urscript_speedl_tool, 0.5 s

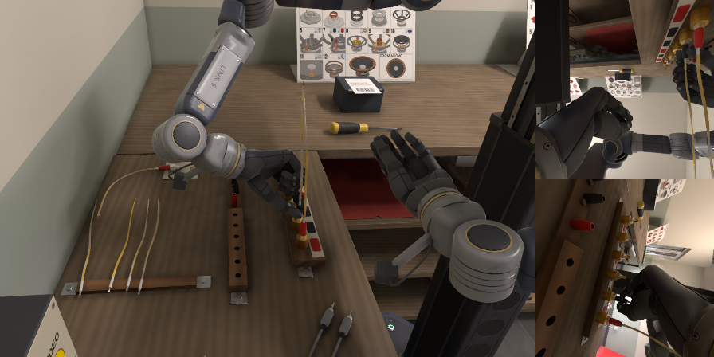R 65 429 553, 68 62 -39, 49 0 87, 1, tips 14 35 124, 16 58 126, 7 43 74, -10 41 66, -21 39 59. L 183 297 540, -46 -46 76, -39 -66 -64, 0, tips 15 -41 123, 22 -51 126, 4 -50 125, -12 -51 122, -27 -53 109. Base. Camera 493, 2 56 83, 100 -3 0

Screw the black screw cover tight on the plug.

speedl(in_tool([0.000, 0.008, 0.003, 1.52, 0.00, 1.20]), a=5) # right
rq_move(254) # right
set_thumb([0.002, 0.010, -0.003]) # right
set_index([0.002, -0.010, -0.004]) # right
set_middle([0.000, 0.000, -0.012]) # right
set_ring([0.000, 0.000, -0.009]) # right
set_little([0.002, 0.002, -0.008]) # right
speedl(in_tool([0.000, -0.002, 0.003, 0.00, 0.00, 0.00]), a=5) # left
rq_move(255) # left
set_thumb([0.000, 0.000, 0.000]) # left
set_index([0.000, 0.000, 0.000]) # left
set_middle([0.000, 0.000, 0.000]) # left
set_ring([0.000, 0.000, 0.000]) # left
set_little([0.000, 0.000, 0.000]) # left
set_base([0.000, 0.000, 0.000])
